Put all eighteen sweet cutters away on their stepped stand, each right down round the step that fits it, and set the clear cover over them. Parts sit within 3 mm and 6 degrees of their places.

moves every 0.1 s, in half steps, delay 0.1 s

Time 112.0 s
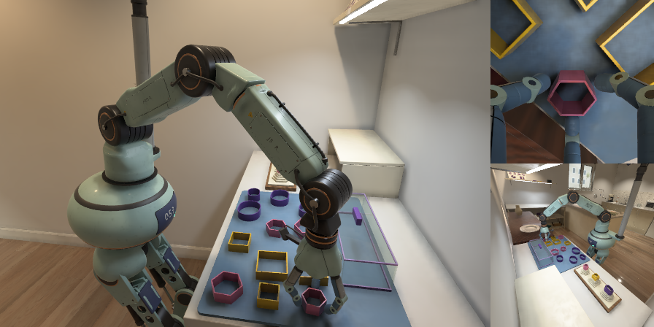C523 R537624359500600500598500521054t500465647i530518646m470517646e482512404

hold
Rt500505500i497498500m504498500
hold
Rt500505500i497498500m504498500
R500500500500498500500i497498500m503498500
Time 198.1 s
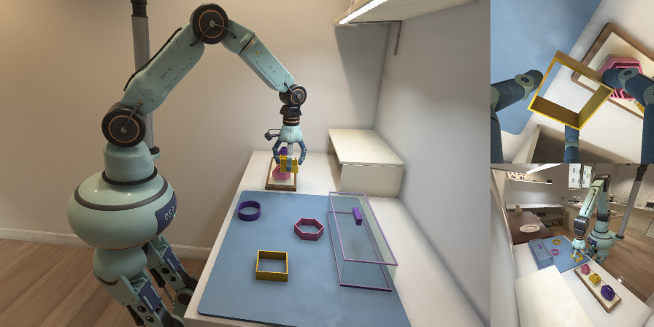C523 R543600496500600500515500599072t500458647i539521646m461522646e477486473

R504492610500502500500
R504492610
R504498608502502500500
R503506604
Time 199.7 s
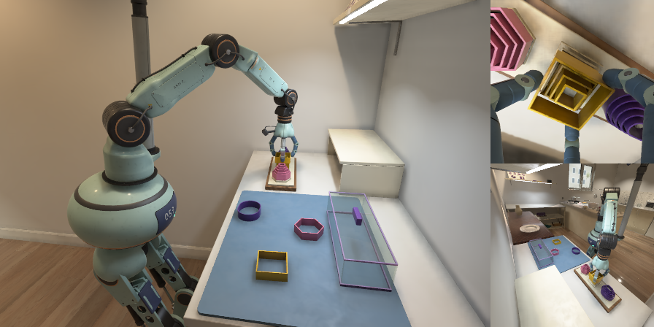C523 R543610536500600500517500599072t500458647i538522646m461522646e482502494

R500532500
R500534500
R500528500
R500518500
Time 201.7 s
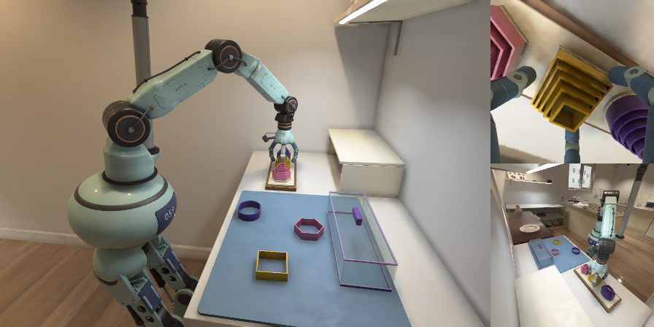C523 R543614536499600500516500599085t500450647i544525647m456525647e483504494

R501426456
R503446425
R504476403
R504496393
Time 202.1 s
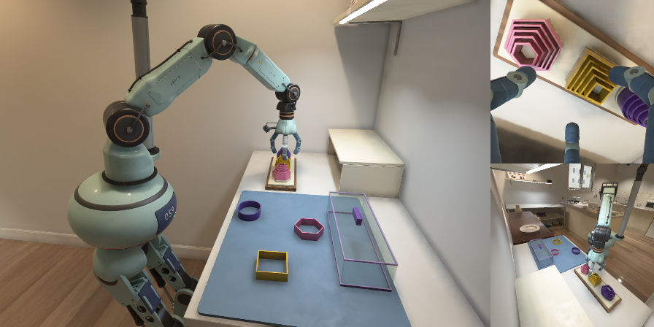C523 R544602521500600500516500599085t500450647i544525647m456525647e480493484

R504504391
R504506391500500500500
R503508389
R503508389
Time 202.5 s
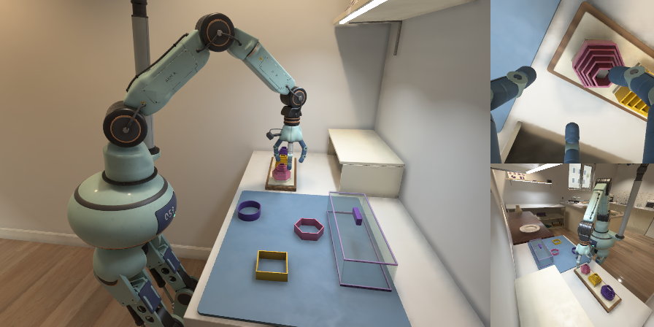C523 R545604497500600501516499599085t500450647i544525647m456525647e480488472

R505506389
R503508389
R502508391
R505506389
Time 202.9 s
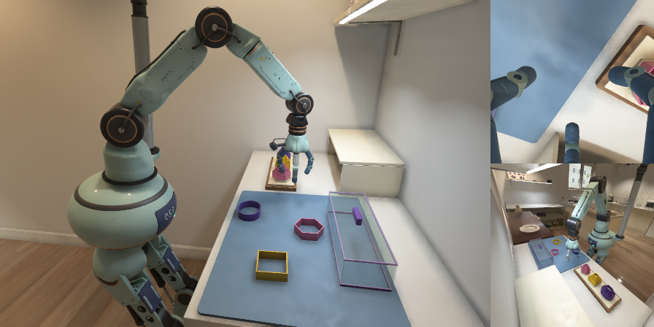C523 R546605472500600501516499599085t500450647i544525647m456525647e481487461

R504506391
R504508391
R505508389
R505508389
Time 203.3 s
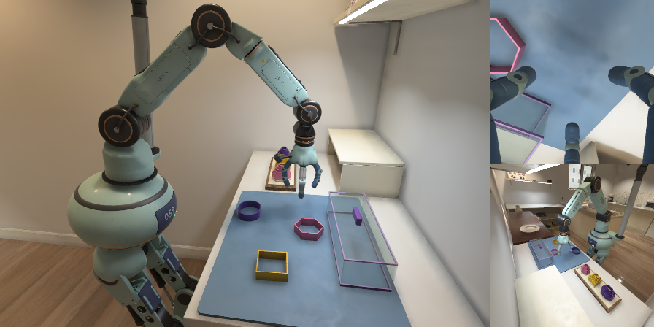C523 R547607451499600501516499599085t500450647i544525647m456525647e482487453

R504510393
R502518403
R501524421
R502526450
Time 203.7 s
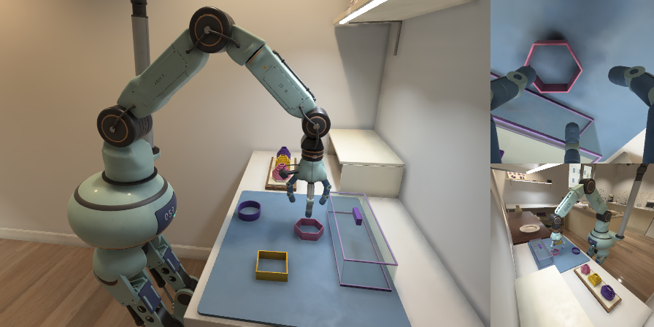C523 R548610427499600501516500599085t500450647i544525647m456525647e484491440

R502528474
R501518492498500498500
hold
hold
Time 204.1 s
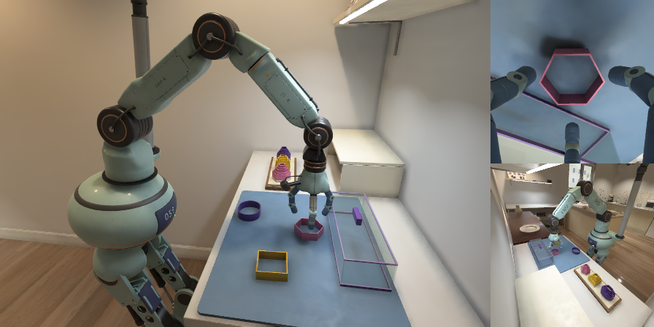C523 R549614424500600500516500599085t500450647i544525647m456525647e485494438

hold
R500514500
R500528500
R498536500
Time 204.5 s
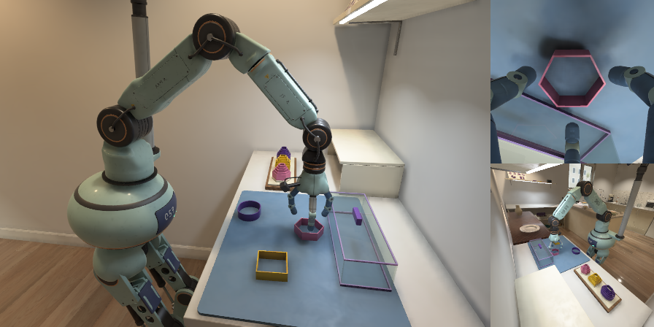C523 R549617424500600500516500599085t500450647i544525647m456525647e486495438

R498538502
R498532502
R500522502
R500512500
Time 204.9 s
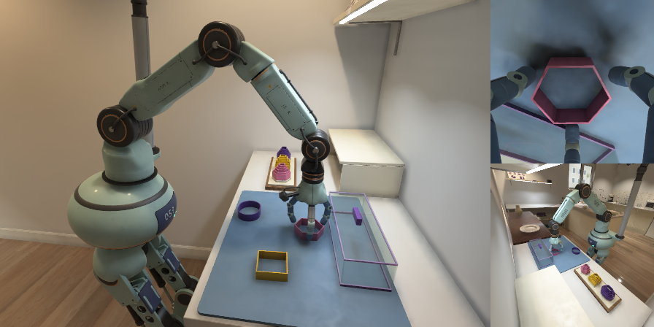C523 R548624424500600500516500599085t500450647i544525647m456525647e489499437

hold
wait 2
Rt500505500i496497500m504497500
hold
Rt500505500i496497500m504497500
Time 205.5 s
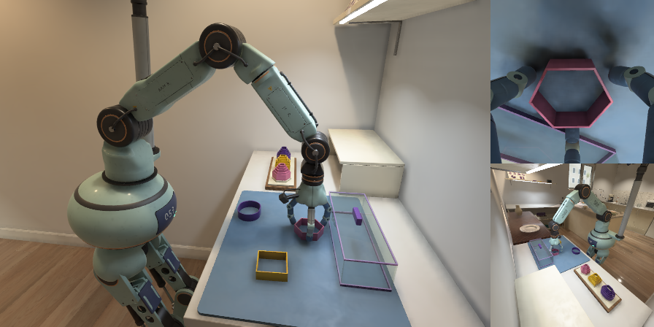C523 R548624424500600500516500599081t500452647i542524647m458524647e489499437

Rt500503500i496498500m504498500
Rt500514497i483491496m517490496
Rt500523494i472484491m528484491
R500488500
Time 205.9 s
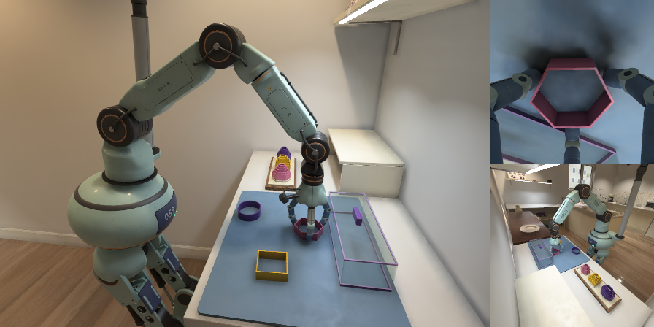C523 R548624424500600500516500599071t500457646i537521646m462522646e489499437

R500470500t500515497i482489495m520488495
R498448510t500510498i487493497m514492497
R497432530t500507499i491495498m510494498
R495432556t500505499i494497499m507496499
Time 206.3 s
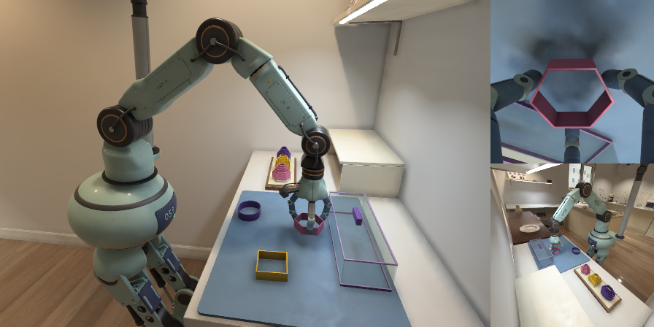C523 R548618425501600500516500599071t500457646i537521646m462522646e487495438

R492448580t500504500i496498500m505497500
R490468596t500504500
R491480602m505496499
R490484604t500505499i494496499m506496499
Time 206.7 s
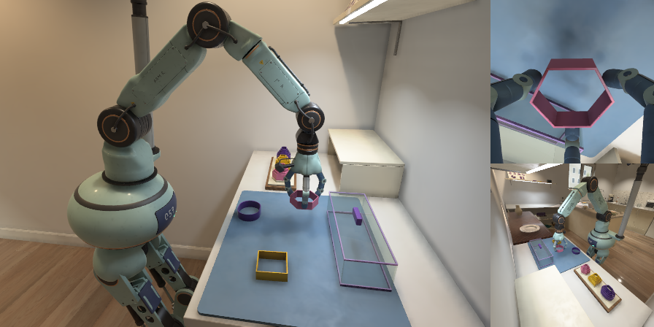C523 R546606444501600499516500599073t500456647i538522647m461522647e480486449

R490484606
R490486604t500504499i495497499
R491486602m505496499
R490486604
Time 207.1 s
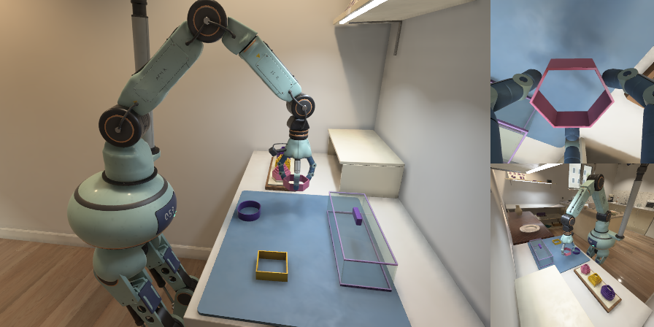C523 R544603467501600499516500599072t500456646i538522646m461522647e478483460

R490484604502502500500
R490484604t500506499i494496499m507496499
R490486606t500507499i493496499m508495499
R490492604
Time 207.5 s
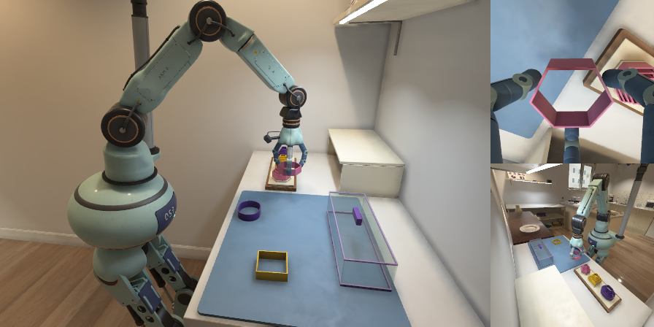C523 R541599489500600500517500599072t500456646i538521646m461522647e476483470

R491502602t500506499
R492524584i494496499m507496499
R496548550t500505499i495497499m506496499
R499556520
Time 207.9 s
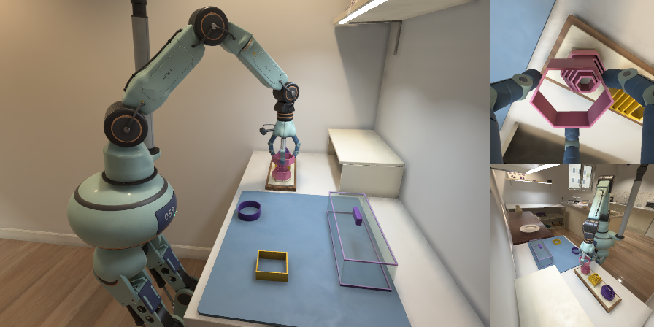C523 R539602509500600500517500599072t500456646i538521646m462522647e477488479

R499546506
R500528500
R500512500
Ri494496499m507495499
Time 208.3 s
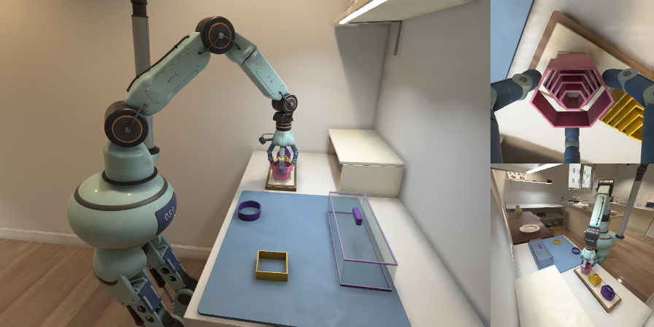C523 R539611511500600500517500599072t500456646i538521646m461522647e480491480

hold
hold
R498502500
R498506500500502500500t500506500i493496499
R498516500
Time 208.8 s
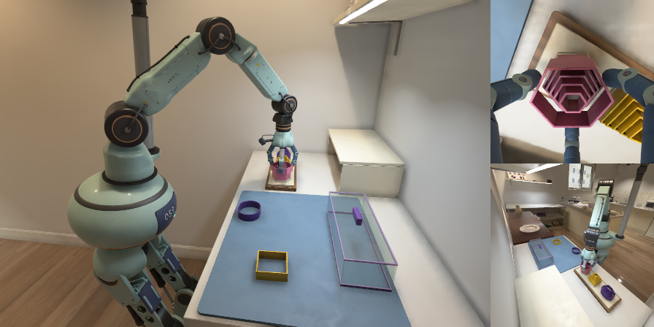C523 R538611511500600501518499598072t500456646i538521646m462522647e480491480

R500526500
R500532500i494497499m506495499
R500534500t500505499i495497499m505496499
R500526500t500504499i496498499
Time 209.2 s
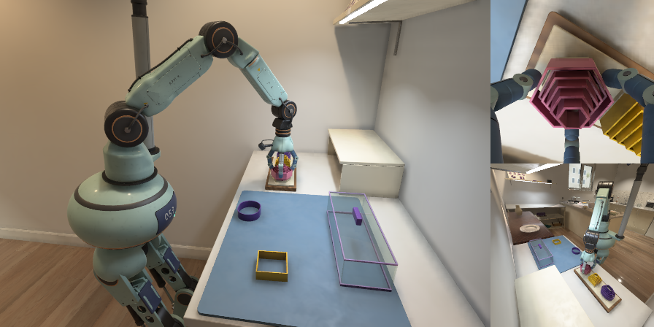C523 R538618511500600500518500598072t500456647i538521646m461522647e483495482

R500518500m504497499
R500510500
R500504500t500506499i494496499m507495499
Rt500507499i493495499m509494499
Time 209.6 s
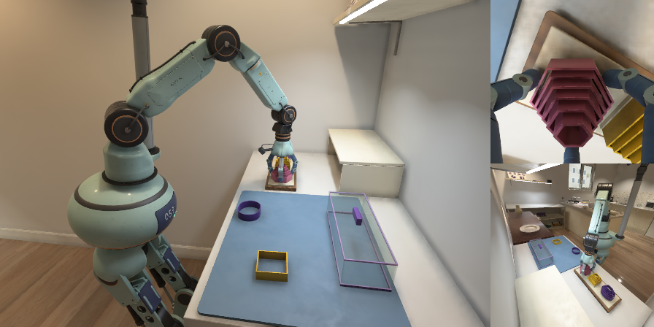C523 R538621511500600500518499598072t500456646i538522646m461522646e484496482

hold
Rt500505499i494496499m506496499
Rt500502500i498499500m502499500
Rt500499500i501501500m499501500
Rt500497500i503502500m497502500
Rt500495500i504503500m495502500
Rt500489500i509506500m491505500
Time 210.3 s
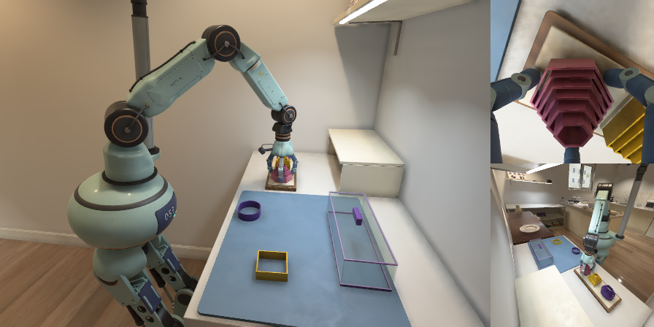C523 R538620511500600501518499598078t500453647i540523646m459523647e484496482

Rt500491500i508505500m493504500
Rt500495500
hold
hold
R500498500m500501500
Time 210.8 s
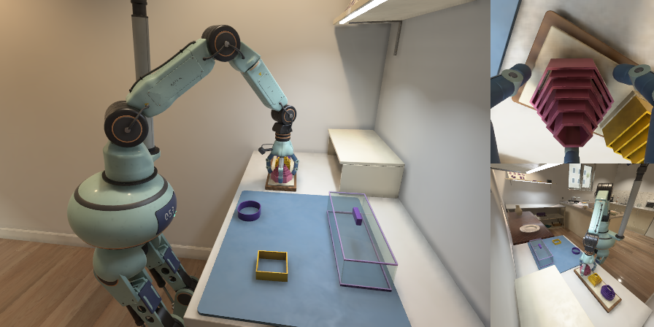C523 R538620511500600501518499598095t500444647i548528646m452527647e484496482

R500480500
R498460498
R492436488500502500500
R484422475500506500500
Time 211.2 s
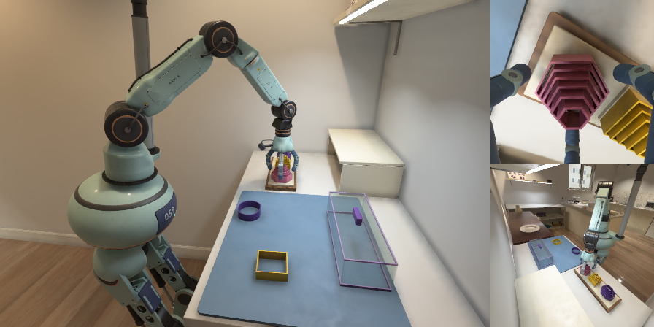C523 R538615510500600501518499598095t500444647i548528646m452528647e482494481

R468436450500514500500
R456464428500520502500
R450488414500524502500
R446504410498526502500
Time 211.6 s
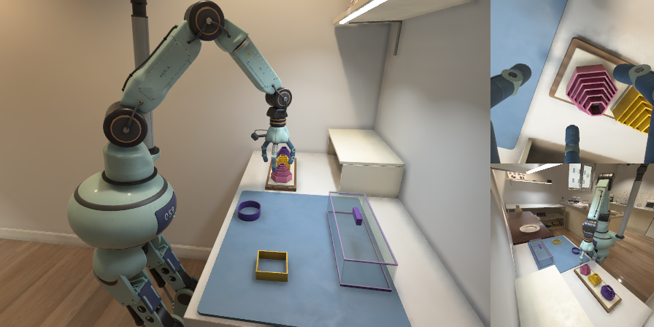C523 R531603498501600501529499596095t500444647i548528646m452528647e473482474

R444510409498528502500
R444510411500530502500
R444510411500530500500
R446512412498528500500
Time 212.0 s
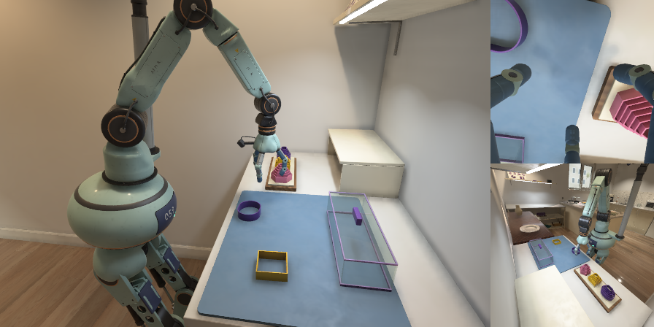C523 R518605475501600501552499586095t500444647i548528646m452528647e466474462

R446514412498526502500
R448516414498524502500
R454520425498520502500
R462526439498516502500
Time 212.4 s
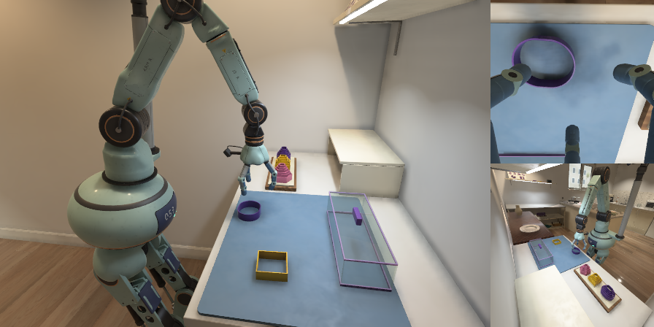C523 R507609457500600500566500575095t500444647i548528646m452528647e463471454

R476528463
R489526482500504500500
R495516493
hold
